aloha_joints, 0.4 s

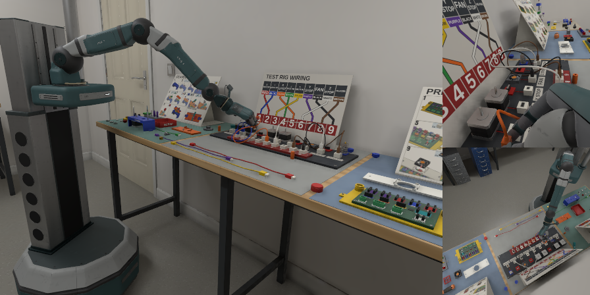R joints -12 64 72 -10 62, 818 198 71, 36 62 -70, 84 -54 -5, 0, tips 15 37 125, 16 60 126, 7 45 64. Torso joints 641. Base. Camera 978 -977 297, -24 93 -27, 97 26 3
[-0.209, 1.118, 1.254, -0.175, 1.084, 0.00, 0.015, 0.037, 0.125, 0.016, 0.060, 0.126, 0.007, 0.045, 0.064, 0.641, 0.000, 0.000, 0.000]

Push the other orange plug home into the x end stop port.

[-0.226, 1.157, 1.215, -0.149, 1.077, 0.00, 0.016, 0.046, 0.123, 0.017, 0.049, 0.123, 0.007, 0.045, 0.064, 0.641, 0.000, 0.000, 0.000]
